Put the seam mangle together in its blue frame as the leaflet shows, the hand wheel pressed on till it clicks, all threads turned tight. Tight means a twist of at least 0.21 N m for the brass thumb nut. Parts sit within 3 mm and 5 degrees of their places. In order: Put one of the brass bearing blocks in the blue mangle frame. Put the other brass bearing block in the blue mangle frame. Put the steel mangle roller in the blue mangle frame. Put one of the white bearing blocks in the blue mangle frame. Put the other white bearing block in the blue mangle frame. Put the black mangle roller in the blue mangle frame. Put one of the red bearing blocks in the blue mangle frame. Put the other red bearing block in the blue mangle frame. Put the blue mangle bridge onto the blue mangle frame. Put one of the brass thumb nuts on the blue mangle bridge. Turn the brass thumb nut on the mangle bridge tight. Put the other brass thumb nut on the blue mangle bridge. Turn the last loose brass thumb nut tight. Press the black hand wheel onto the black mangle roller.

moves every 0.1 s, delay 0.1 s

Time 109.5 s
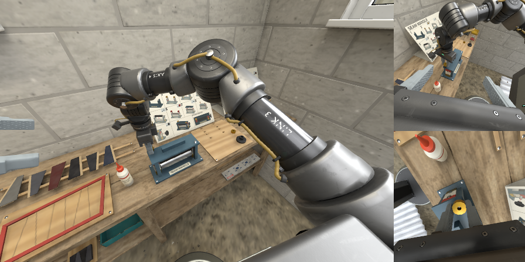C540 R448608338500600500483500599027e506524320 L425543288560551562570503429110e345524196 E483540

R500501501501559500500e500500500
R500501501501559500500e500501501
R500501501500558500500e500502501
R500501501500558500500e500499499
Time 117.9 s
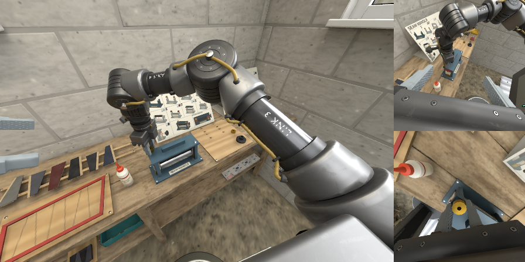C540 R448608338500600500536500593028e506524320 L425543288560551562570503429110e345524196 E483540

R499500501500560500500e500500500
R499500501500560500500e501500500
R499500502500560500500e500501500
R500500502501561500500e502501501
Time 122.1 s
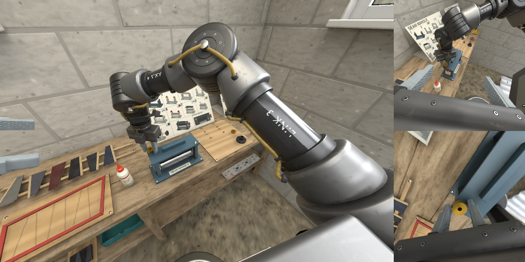C540 R448609339500600500600500501036e506518316 L425543288560551562570503429110e345524195 E483540

R500499500500439500500e500500500
R500500500500439500500e501500500
R500500500500439500500e500500500
R500500500500440500500e500499499
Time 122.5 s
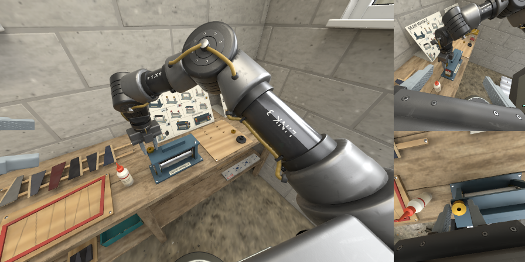C540 R448609339500600500575500566036e506518316 L425543288560551562570503429110e345524195 E483540

R500500500500440500500e500500500
R500500500500440500500e501500500
R500499500500439500500e501499500
R500500500500440500500e501499500
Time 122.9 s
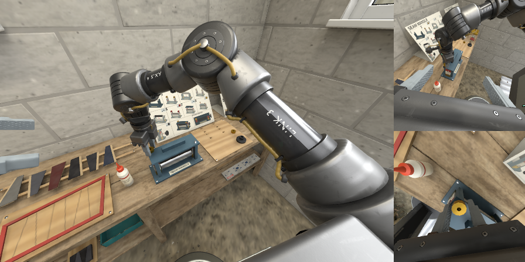C540 R448609339500600500495500600036e506517316 L425543288560551562570503429110e345524195 E483540

R500500500500440500500e501500500
R500500500500439500500e500502501
R501500500500439500500
R500500500500454500500
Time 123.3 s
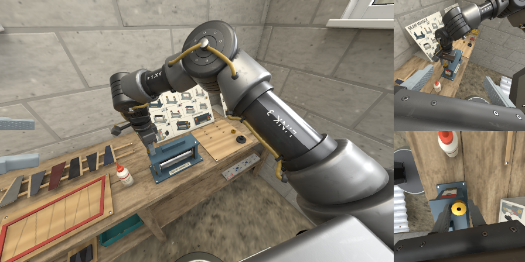C540 R448609339500600500424500565036e506517316 L425543288560551562570503429110e345524195 E483540

R501500500500475500500
hold
hold
hold
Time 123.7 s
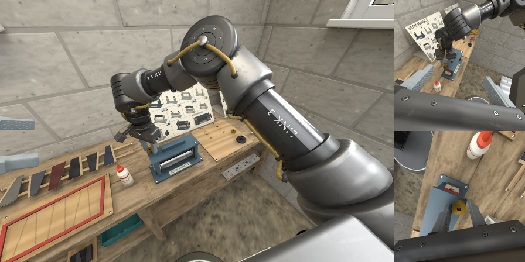C540 R448609339500600500407500538036e505516315 L425543288560551562570503429110e345524196 E483540

hold
R500499500500500500463
hold
hold
R500500500
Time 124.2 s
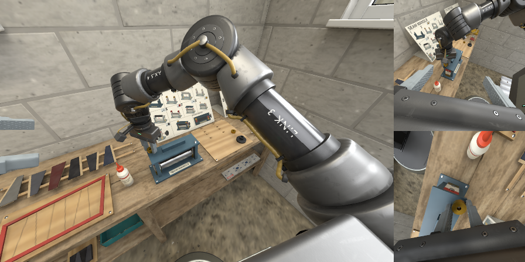C540 R448609339500600500408500538029e505516315 L425543288560551562570503429110e345524196 E483540

hold
R500500500500514500500
R500500500500536500500
R500500500500553500500
R500500500500558500500
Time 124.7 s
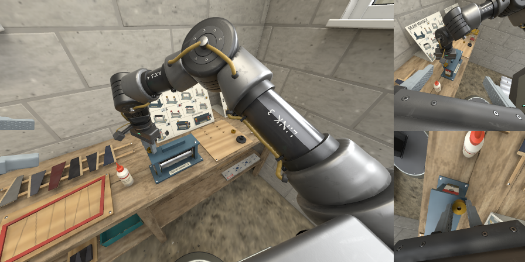C540 R449609339500600500422500563028e506518317 L425543288560551562570503429110e345524195 E483540

R499500500500560500500
R499500500500560500500
R499500500500560500500
R499501501500560501500e501510506
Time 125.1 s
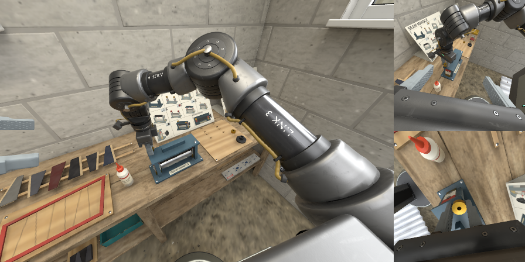C540 R448609338500600500490500600028e506523320 L425543288560551562570503429110e345524195 E483540

R499501501500560501500e501505503
R499501501500560501500e500501501
R499501501500560500500e500501500
R499501501500560500500e499499499
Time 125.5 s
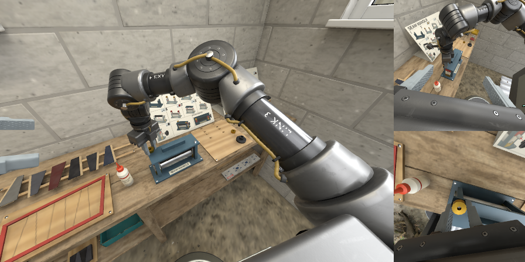C540 R448609339500600500557500582028e506525321 L425543288560551562570503429110e345524196 E483540

R499501501500560500500
R500501502500560500500e499501500
R500501502500560500500e501499500
R500501502501560500500e501497499
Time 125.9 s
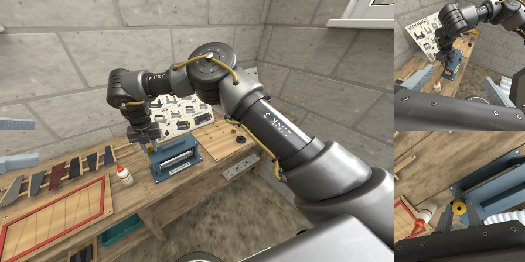C540 R448609338500600499600500507028e506525321 L425543288560551562570503429110e345524196 E483540

R500501502501560500500e501500500
R500501502500560500500e500500500
R500501502500560500500e501502501
R501501502500560500500e500501501
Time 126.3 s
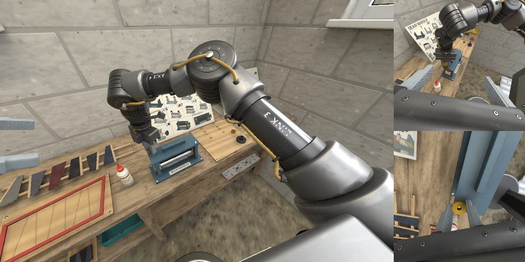C540 R448609338500600499574500433028e506525321 L425543288560551562570503429110e345524196 E483540

R501501501500560500500e500500500
R501501501500560500500e500499500
R501501501500560500500e499498499
R501501501500560500500
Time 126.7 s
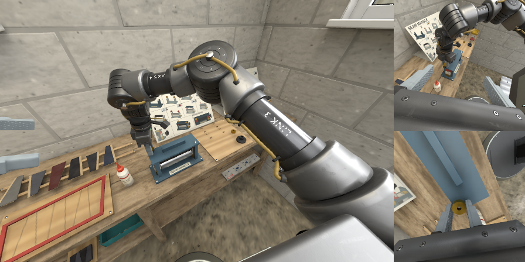C540 R448609338500600500514500401028e507525321 L425543288560551562570503429110e345524196 E483540

R501501501500560500500e500500500
R501501501500560500500
R501501500500546500500
R501501500500525500500
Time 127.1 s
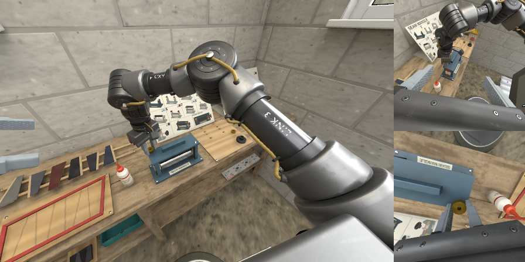C540 R448609339500600500439500421028e507525321 L425543288560551562570503429110e345524196 E483540

hold
hold
R501501500500500500510
R501501500500500500508
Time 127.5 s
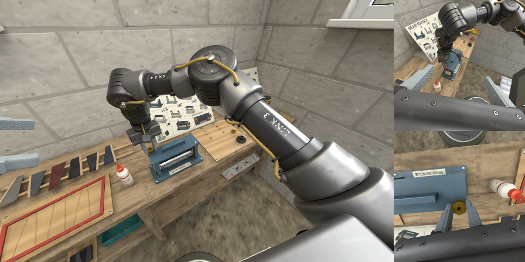C540 R448609339500600500423500436028e507527322 L425543288560551562570503429110e345524196 E483540

hold
R500500500500499500500
hold
R500499499500485500500
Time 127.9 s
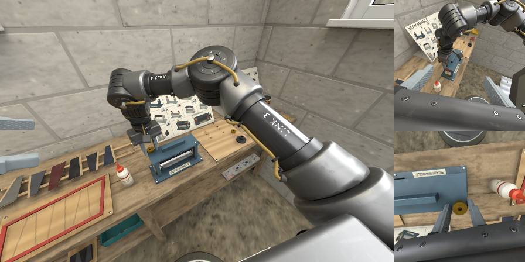C540 R448609339500600500423500436036e507527321 L425543288560551562570503429110e345524195 E483540

R500500499500464500500
R500500500500447500500e499486493
R500500501500441500500
R501499500500440500500
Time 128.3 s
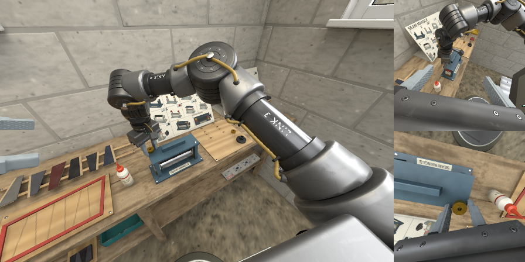C540 R448609339500600500462500407036e506523319 L425543288560551562570503429110e345524195 E483540

R500499500500440500500
R501500500500440500500
R501500500500440500500
R500500500500440500500e499494496
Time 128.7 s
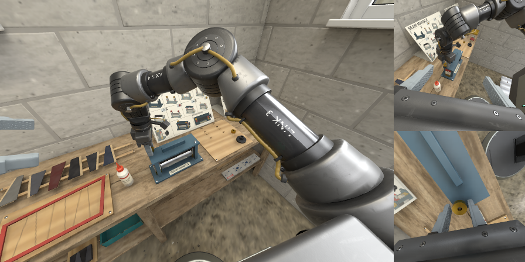C540 R448609339500600500540500409036e506518317 L425543288560551562570503429110e345524195 E483540

R500500500501439500500e500500500
R500500500500439500500e501502502
R500500500500440500500e501500500
R500499500500440500500e500498499
